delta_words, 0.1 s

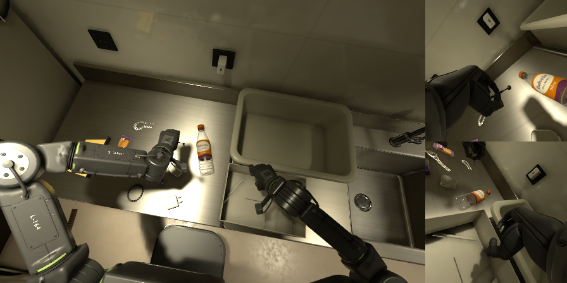R 176 693 145, 0 100 0, -36 0 93, 11, tips 14 23 90, 14 56 91, 5 36 62, -9 34 55, -18 33 50. L -102 713 291, 4 97 26, -16 26 -95, 0, tips 14 -32 90, 16 -44 92, 6 -37 58, -8 -35 51, -18 -34 46. Base. Camera 1666, 4 92 38, 100 -5 0

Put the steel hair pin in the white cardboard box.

R right 0 open 1i501501500m500500500r500500500l500500500 L up 6 near 6 cw 1t500498499i501503499m500500500r500500500l500500500 B500500500
